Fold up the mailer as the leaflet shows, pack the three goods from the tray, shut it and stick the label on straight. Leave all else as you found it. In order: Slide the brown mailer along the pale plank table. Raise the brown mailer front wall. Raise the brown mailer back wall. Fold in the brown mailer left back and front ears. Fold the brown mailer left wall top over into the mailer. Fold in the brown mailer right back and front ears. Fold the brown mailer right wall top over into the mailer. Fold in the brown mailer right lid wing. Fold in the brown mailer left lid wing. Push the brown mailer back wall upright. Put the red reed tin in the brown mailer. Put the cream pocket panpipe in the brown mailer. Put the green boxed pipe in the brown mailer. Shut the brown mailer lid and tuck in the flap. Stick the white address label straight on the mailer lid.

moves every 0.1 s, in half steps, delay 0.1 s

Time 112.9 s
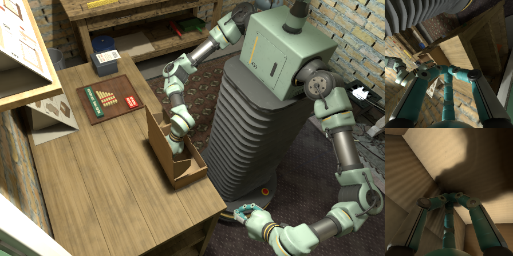C552 R492755404474595485584515447000t500494646i506503646m495504647e497703482 L560722336465571561535571439000t500507646i506495647m493495647e642684336

R552428542518548453500t500467501i526515501m469518501
R556408555515558458500t500474501i526515502m473516502
R555392567509564473500t500488499i515509500m486508500
R552400590502564486500
R548426619495556491500i502502500 L502500504
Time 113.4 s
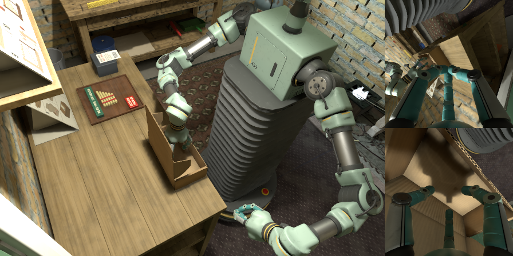C552 R502739413498600499562500422065t500459647i534519647m465521647e489691482 L560722336465571561535571439000t500506646i506495647m493495647e642684336

R528454640493546493500m499500499e456458625
R499472649491540493500
R469478647493536495500t500501500m500499500
R446482642496534497500i499500500
R431482634500532498500e502466651
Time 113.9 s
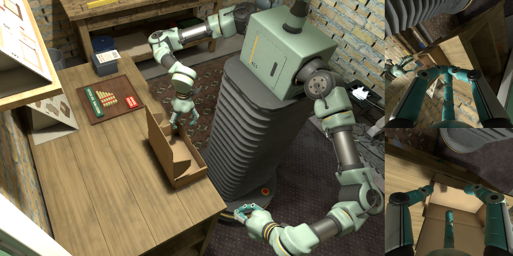C552 R505728440501600494532493405069t500458646i537521647m464522646e480681509 L560722336465571561535571439000t500506646i506495647m493495647e642683336

R421482625504530499500e510464636
R408484611508530499500e513460613
R387484593510530501500e511458585
R384486570510526501500e507464552
R397490548508520501500e501474524
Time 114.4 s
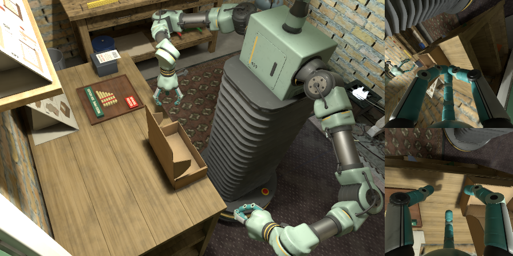C552 R487723465501600496509496400067t500458646i536521647m464521647e481674537 L560722336465571561535571439000t500506646i506495647m493495647e642684336

R427494528506514501500e499486506
R461498513e496488499
Re498494496 Lt500497499
R499502504
hold
